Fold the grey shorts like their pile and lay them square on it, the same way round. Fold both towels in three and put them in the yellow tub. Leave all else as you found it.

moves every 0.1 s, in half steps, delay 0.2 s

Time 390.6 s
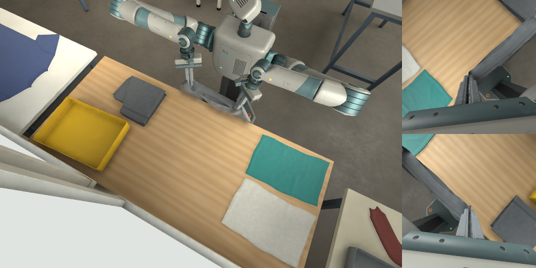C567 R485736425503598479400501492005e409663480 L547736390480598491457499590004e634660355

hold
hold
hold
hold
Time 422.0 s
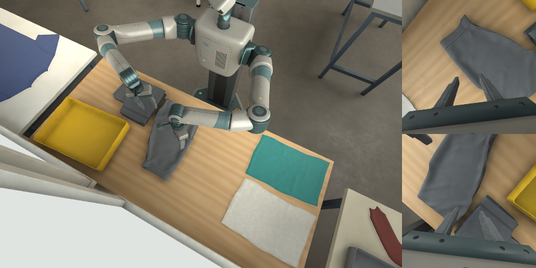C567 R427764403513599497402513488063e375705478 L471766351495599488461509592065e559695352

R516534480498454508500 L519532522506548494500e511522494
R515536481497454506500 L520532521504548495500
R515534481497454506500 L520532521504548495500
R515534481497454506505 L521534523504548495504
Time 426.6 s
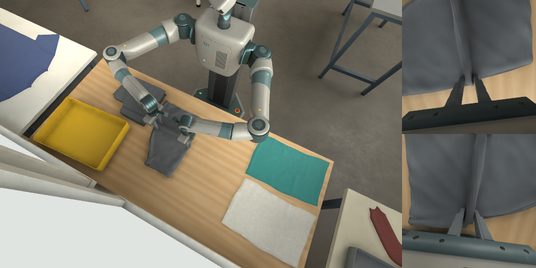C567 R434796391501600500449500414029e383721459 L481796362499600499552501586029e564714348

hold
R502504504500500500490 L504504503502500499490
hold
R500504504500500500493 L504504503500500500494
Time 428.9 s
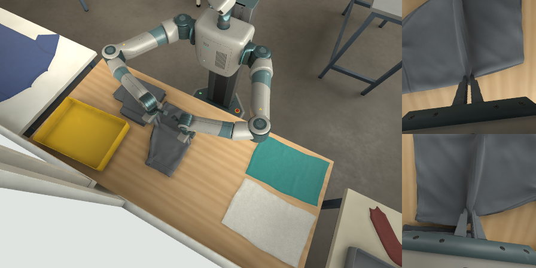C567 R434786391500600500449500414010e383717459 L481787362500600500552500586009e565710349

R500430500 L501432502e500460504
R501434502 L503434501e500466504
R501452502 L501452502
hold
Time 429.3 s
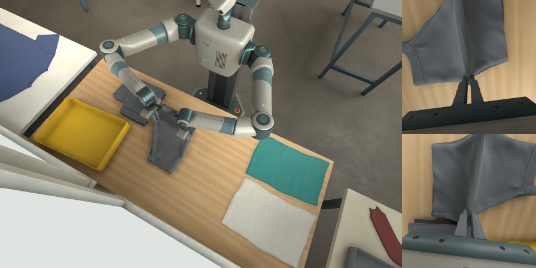C567 R434775391500600500449500414010e383710459 L481775362500600500552500586009e565702349

hold
hold
hold
hold
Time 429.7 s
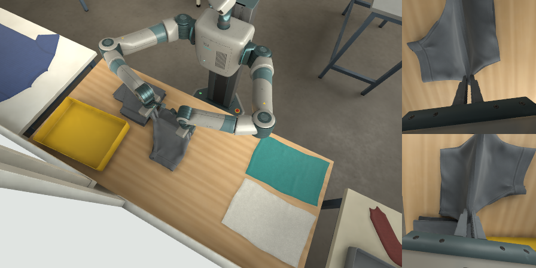C567 R433773391500600500449500414010e383708459 L481774362500600500552500586009e565701350

hold
L501498502
R499500503 L499498503
hold
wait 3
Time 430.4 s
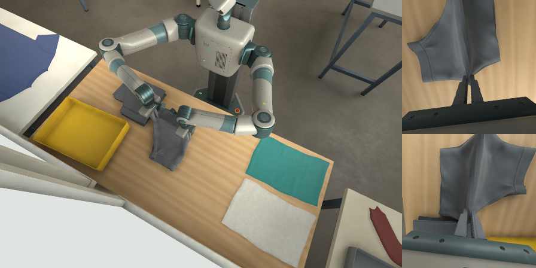C567 R433774391500600500449500414010e383708459 L481774362500600500552500586009e565701350

R502466504 L502468504
R501436502 L502436504
R501410502 L501410502
R503406501 L504406503
R503406501 L503406501e500450512
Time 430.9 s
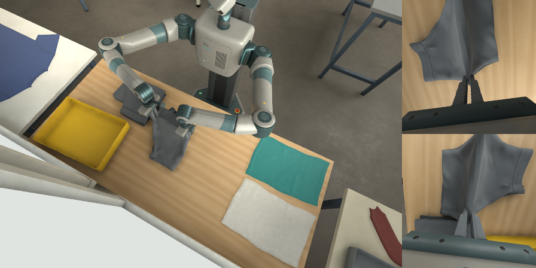C567 R433768391500600500449500414010e383704460 L481767362500600500552500586009e565697350

R503406501 L503408501e498448513
R501406502 L501406502
R501406502 L502406504
R501406502e515448499 L501406502
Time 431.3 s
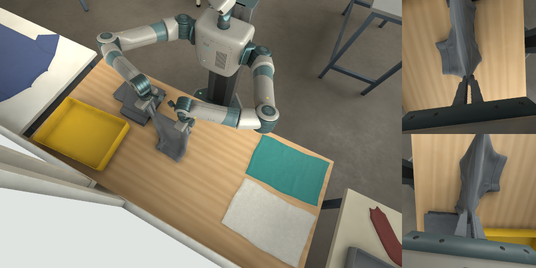C567 R433750391500600500449500414010e385696460 L481750362500600500552500586009e565688352

R501408502e518444499 L503408501
R501408502e520430507 L503406501
R504406503e523428505 L504408503
R504406503e525426509 L502406504
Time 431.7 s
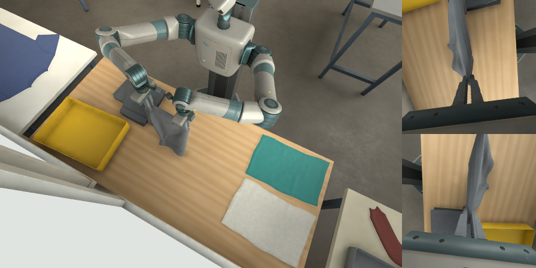C567 R433736391500600500449500414010e387686460 L481736362500600500552500586009e565680355

R504410503e528426510 L502412504
R501438502e521446509 L501436502
R501466502
hold
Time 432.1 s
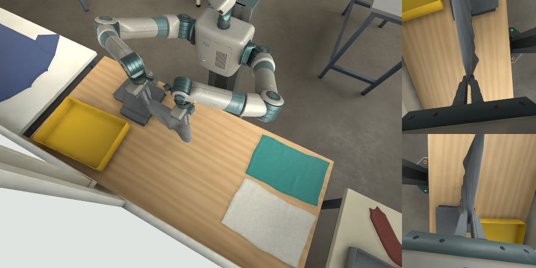C567 R434721391500600500449500414010e392673462 L481721363500600500552500586009e564672358

hold
hold
hold
B499498500
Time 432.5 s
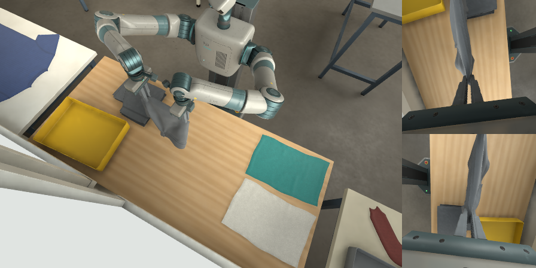C567 R433719391500600500449500414010e392672462 L481719362500600500552500586009e563672359

B496491500
B492481500
B488470500
B484461500
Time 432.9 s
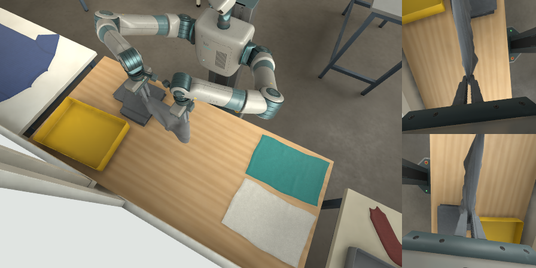C567 R432719393500600501449500414010e390672465 L480719364500600501552499586009e561672362

B480453500
B477446500
B475440500
B474437500
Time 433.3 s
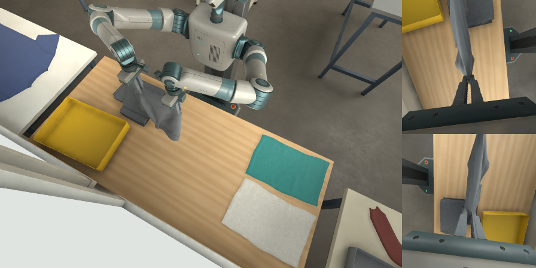C567 R421719407500600500449500414010e377672482 L468719379500600500552500586009e549672378

B473435500
B473435499
B474436500
B475439500
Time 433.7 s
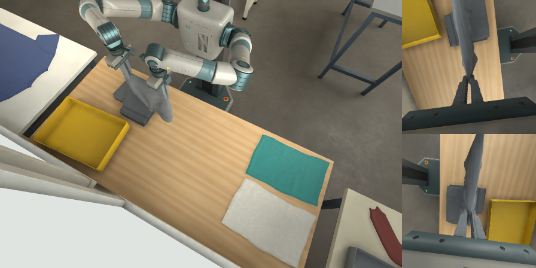C567 R403719430500600500449500414010e360672504 L451719401500600500552500586009e531672400

L504498500 B477444500
B479451499
B483458500
B486467500
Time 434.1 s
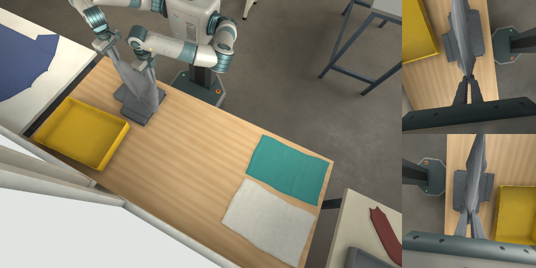C567 R385719453500600500449500414010e344672524 L432718424501600500552500586009e515672420

B490477500
B495488500
hold
hold
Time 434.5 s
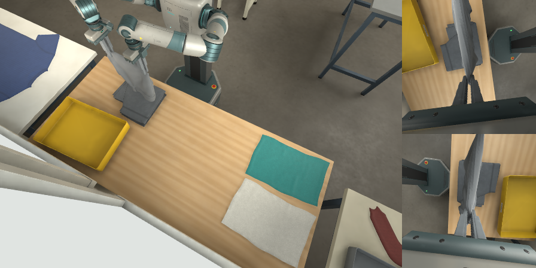C567 R378719462500600500449500414010e337672533 L426718433501600500552500586009e508672429

hold
R500496504
L499494507498500501500
hold
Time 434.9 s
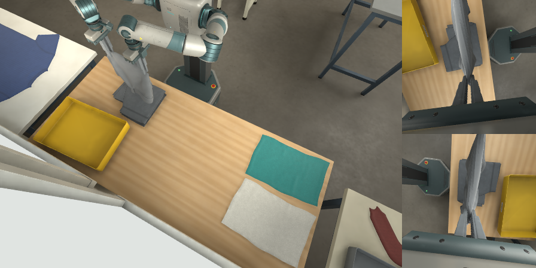C567 R379719461500600500449500414010e337672533 L426719432500600500552499586009e508672429

hold
hold
hold
hold
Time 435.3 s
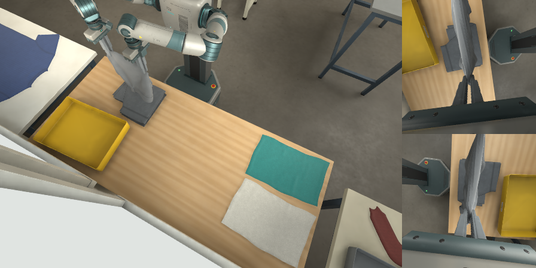C567 R378718461500600500449500414010e337672533 L426718433500600500552500586009e509672429

hold
hold
hold
hold
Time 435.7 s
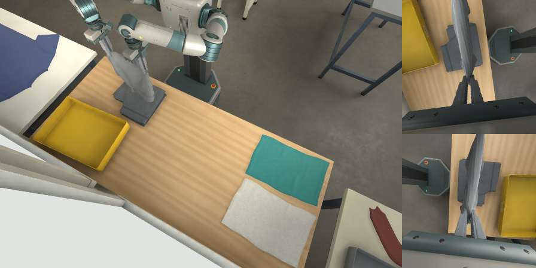C567 R378718461500600500449500414010e337672533 L426718433500600500552500586009e509672429

hold
hold
hold
hold
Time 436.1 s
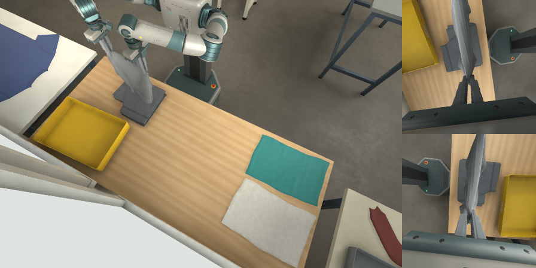C567 R378718461500600500449500414010e337672533 L426718433500600500552500586009e509672429

hold
hold
hold
hold
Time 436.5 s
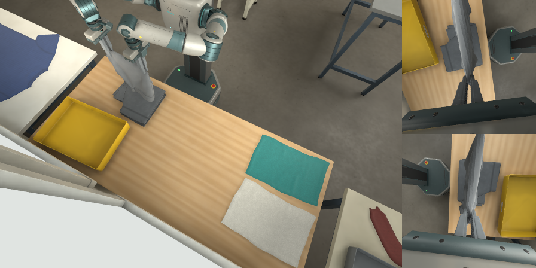C567 R378718461500600500449500414010e337672533 L426718433500600500552500586009e509672429

hold
hold
hold
hold
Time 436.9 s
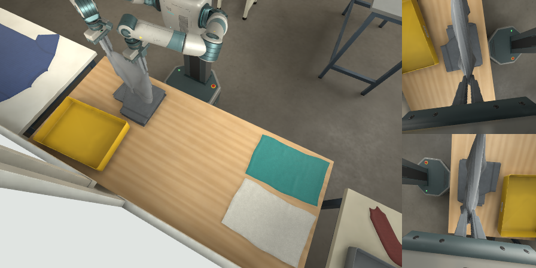C567 R378718461500600500449500414010e337672533 L426718433500600500552500586009e509672429

hold
hold
hold
hold
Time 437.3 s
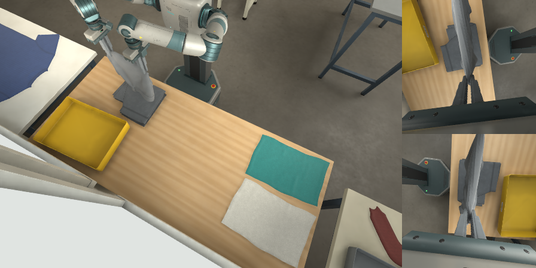C567 R378718461500600500449500414010e337672533 L426718433500600500552500586009e509672429

hold
hold
hold
hold
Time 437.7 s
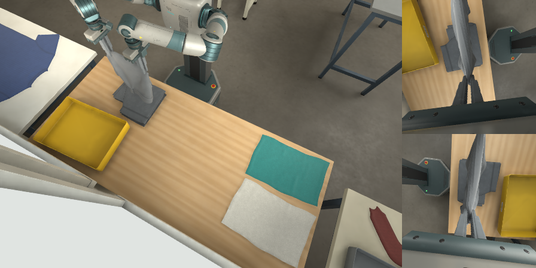C567 R378718461500600500449500414010e337672533 L426718433500600500552500586009e509672429

hold
hold
hold
hold
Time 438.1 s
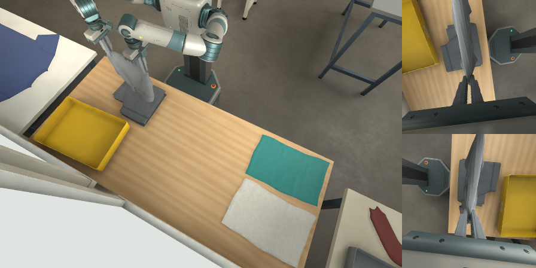C567 R378718461500600500449500414010e337672533 L426718433500600500552500586009e509672429

hold
hold
hold
hold
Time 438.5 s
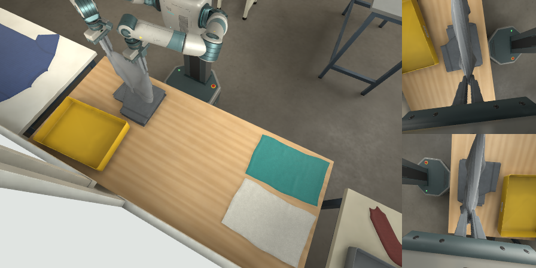C567 R378718461500600500449500414010e337672533 L426718433500600500552500586009e509672429

hold
hold
hold
hold
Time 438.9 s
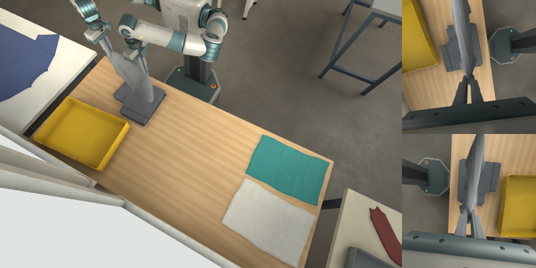C567 R378718461500600500449500414010e337672533 L426718433500600500552500586009e509672429

hold
hold
hold
hold
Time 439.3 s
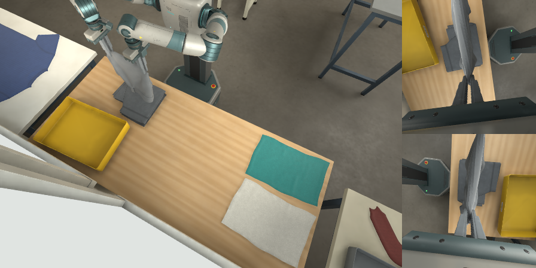C567 R378718461500600500449500414010e337672533 L426718433500600500552500586009e509672429

hold
R502492504 L501492502
R502480504e501484497 L501480502e496486500
R501462502e503468496 L502462504e496468500
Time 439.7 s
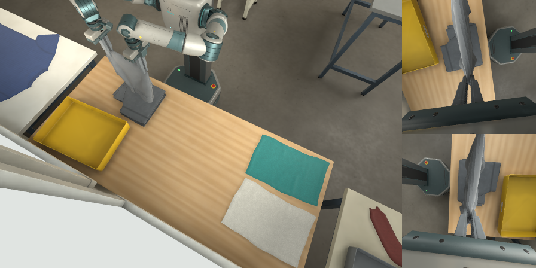C567 R378718461500600500449500414010e337672533 L426718433500600500552500586009e509672429

R501444502e502454495 L502444504e496454500
R504436503e503448494 L504436503e496448500
R504438503e502448495 L503438501e496448500
R503440501e503448496 L503440501e496448500
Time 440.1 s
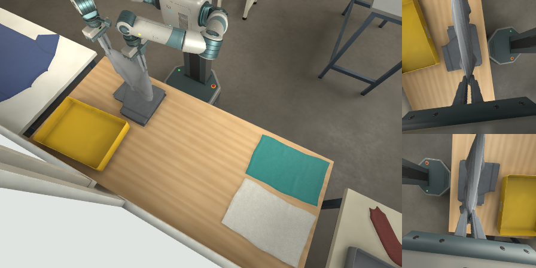C567 R378712462500600500449500414010e337665533 L426712433500600500552500586009e508665429

R501444502e503450496 L501446502e496450500
R501446502e503452496 L501446502e496452500
R502448504e500454496 L502448504e495454498
R502448504e500452496 L502448504e496454497
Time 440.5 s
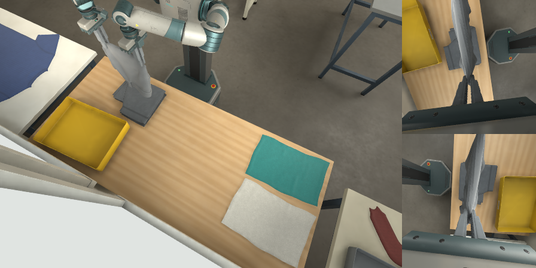C567 R378702461500600500449500414010e338656533 L426702433500600500552500586009e508655429

R501446502e500450496 L504446503e496450497
R501446502e500448496 L503446501e497450499
R501454502e500452496 L503452501e496452497
R504468503e498466496 L501468502e498466496
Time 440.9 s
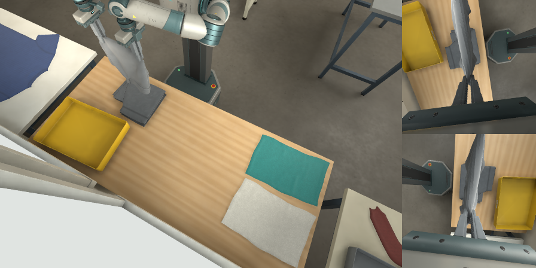C567 R378692461500600500449500414010e337647533 L426692433500600500552500586009e508646429

hold
hold
R501496502
hold
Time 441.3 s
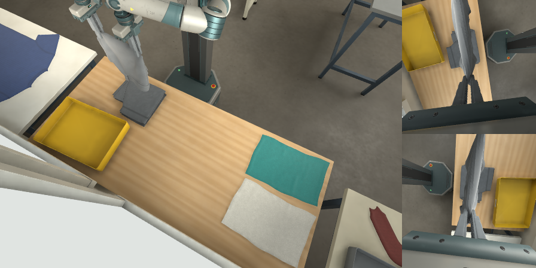C567 R379689462500600500449500414010e337642533 L426689433500600500552500586009e509642429

hold
hold
hold
R500500500 L503498501
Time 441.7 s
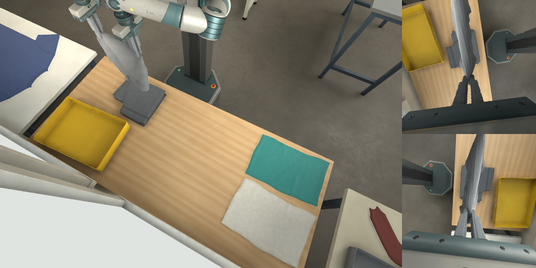C567 R378689461500600500449500414010e337642533 L426689433500600500552500586009e509642429

R494508485498500501500 L496506489498500501500
R485518469496498502500 L490516474496498502500
R481526458495498503500 L483526461495498503500
R479530452495496503500 L483530457495496503500
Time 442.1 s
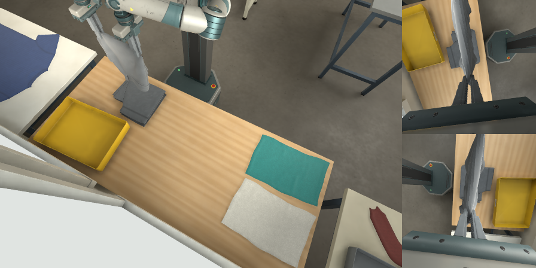C567 R377690459500600500449500414010e337643532 L425690431499600499551501586009e508643429

R479528452493496504500 L483530457495496503500
R479528452493498504500 L484526458493496504500
R480526454493498504500 L482526459493498504500
R480528454493498504500e510516476 L482526459493498504500
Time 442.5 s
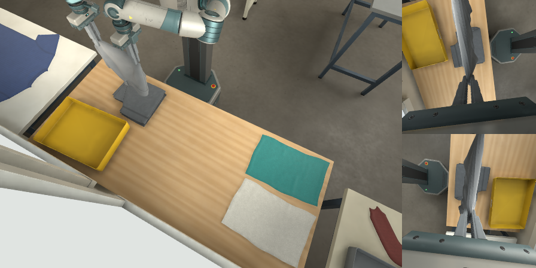C567 R374695452499600497451497413010e338647528 L422695424498600497550503587009e506646427

R481528453493496504500 L482528459495498503500
R479528452493496504500 L483528457495496503500
R479528452493498504500 L483528457495496503500e485516497
R479528452493498504500 L484528458493496504500
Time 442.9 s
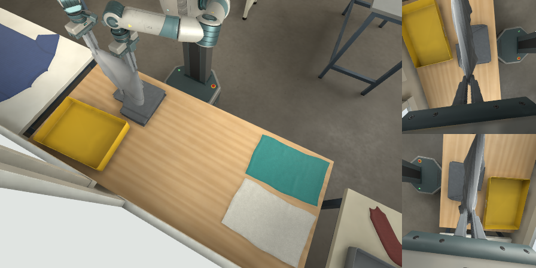C567 R369701443497600493453493412010e339650524 L418701416497600494548507587009e504650426

R481532456493498504500 L483532461491498505500
R481536458491498505500 L484536463491498505500
R482538459491498505500 L483540464491498505500
R482540459491498505500 L483540464490498503500
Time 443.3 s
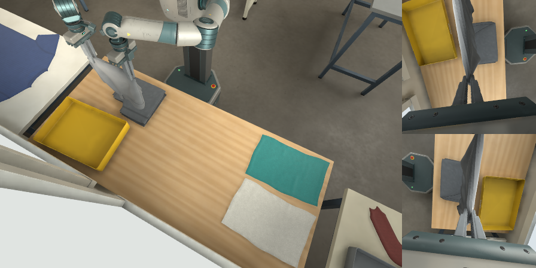C567 R365706434495599490454489412010e340653521 L415706409494599490546512588009e502652426

R481540460491496505500 L483540464490498503500
R481542460491496505500 L484540466491498505500
R481540460489498506500 L485540465491498505500
R482540459489498504500e507524483 L484540463489498506500
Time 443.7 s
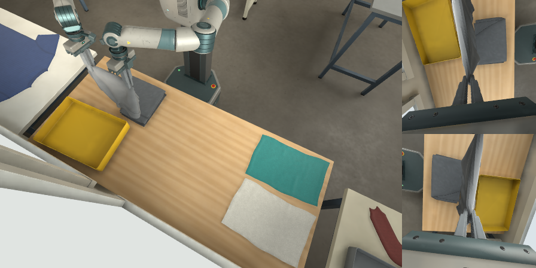C567 R362714427492599485456483412010e340658518 L411714402493599485545517588009e500657425

R483540461489498504500 L484540463491498505500
R483540464490498503500 L485540465491498505500e485524497
R488546477491498505500 L490546478491498505500
R496556493493500504500 L497554495
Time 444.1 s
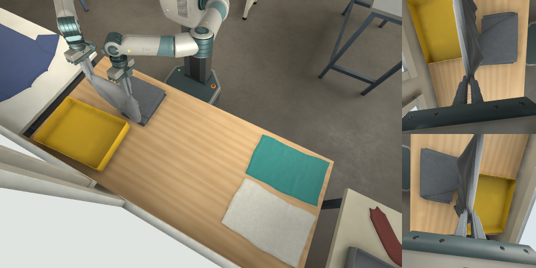C567 R358721420490597480457477413010e341662516 L408721395490598480543522587009e499661424

R503562505493500504500 L504560507493500504500
R506560511495500503500 L506560511493500504500
R510558518495500503500 L510560518493500504500
R512554523494500501500 L512556523493500504500
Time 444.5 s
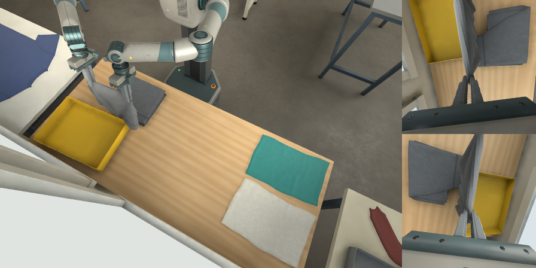C567 R357732419488596476458473413010e339668517 L408732395488596476542527587009e501666422

R514554529492500502500 L515554528495500503500e517524493
R515554533492500502500e479526520 L516554530495500503500
R515554533493500504500 L515552533493500504500
R515552533493500504500 L515552533493500504500
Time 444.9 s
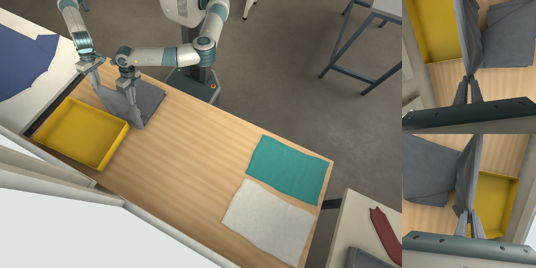C567 R360742423486595472458469415010e335673520 L410742399487595472541531586009e504670421

R517548536493500504500 L517548536493500504500
R521540539490500503500 L519544540491500505500
R521536543490500503500 L521538543490500503500
R522534545491500505500 L522534545489500504500
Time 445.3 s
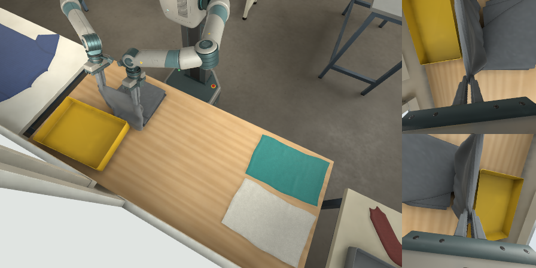C567 R362750427484593468459464416010e332677524 L412750403485594468541535584009e507674420

R522534545491498505500 L521534543490500503500
R521536543489498506500 L523536542491500505500
R521536543489500504500 L523536542491500505500
R521536543489500504500e487524518 L521534543489502506500
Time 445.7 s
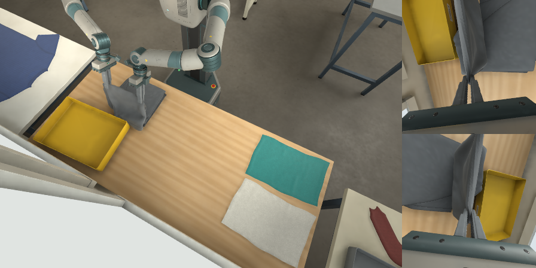C567 R366756435482591463461458418010e328680529 L416756411482591462540542582009e510678419

R521534543491500505500 L521534543489500504500e499522498
R521534543491500505500 L521534543489500504500e499524498
R522536545491500505500 L521534543489500506500e497528499
R522536545489500504500e494526506 L522538545491500505500e496532500
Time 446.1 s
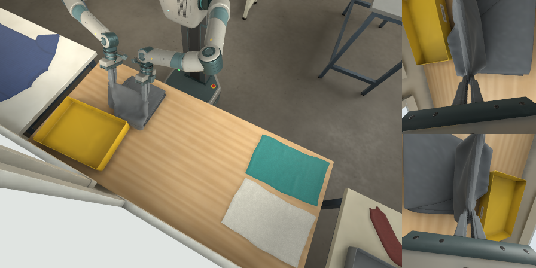C567 R369763442479587456462451421010e326684532 L420763418479587456538549579009e510682419

R522536545489500506500 L522536545489500504500
R521536548488500507500e495546512 L523536547487500505500
R522538549488500507500e494558515 L524536548487500505500
R523536551487500505500e497560515 L525538550487500505500
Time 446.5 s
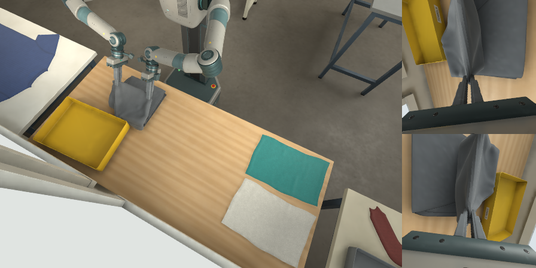C567 R373770450476584451464445425010e325689534 L423770426476584450537555575009e509687419

R525536550487500505500e498554513 L525538550487500505500
R525536550488500507500e502554508 L525538550487500505500
R526536547486500508500e506556503 L525536550488500507500
R526536547488500507500 L524534548487500505500
